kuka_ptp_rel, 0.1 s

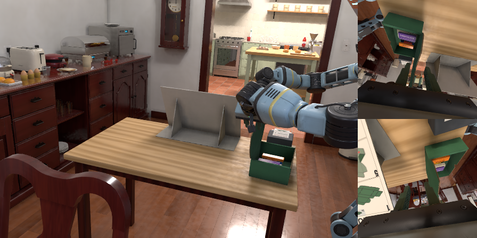R joints 75 39 -54 88 97 -70 128, 543 -126 205, 4 71 -71, -100 5 0, 36. L joints 85 54 -68 93 115 -69 117, 506 201 235, -4 -70 -71, 100 -5 0, 36. Torso joints 460. Base. Camera 384 1361 619, 33 -89 -32, -93 -36 5

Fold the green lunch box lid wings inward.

R: PTP_REL {A1 -1.28, A2 -0.35, A3 -0.49, A4 0.50, A5 -0.97, A6 1.34, A7 0.08}
R: GRIP(59.8)
L: PTP_REL {A1 -1.36, A2 -1.30, A3 -0.66, A4 0.50, A5 -1.58, A6 2.08, A7 0.66}
L: GRIP(39.7)
